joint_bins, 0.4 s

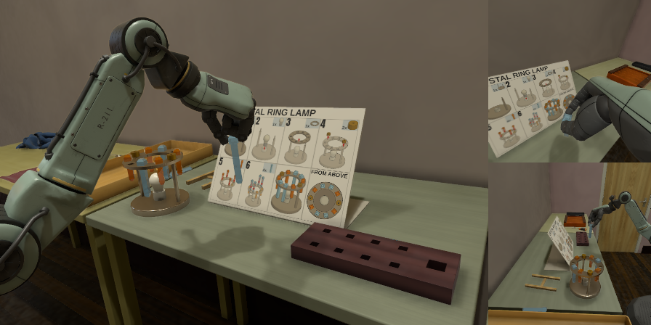R joints -1 22 118 -2 -93 47, 698 48 239, 31 42 -85, 81 -59 0, 5, tips 19 39 149, 21 73 150, 8 54 76, -13 51 67. Torso joints 630. Base. Camera 297 -530 397, 56 77 -29, 79 -61 -9

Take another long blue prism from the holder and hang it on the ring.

100 129 138 136 118 120 0 129 128 127 128 128 128 128 128 128 128 129 128 128 128 128 128
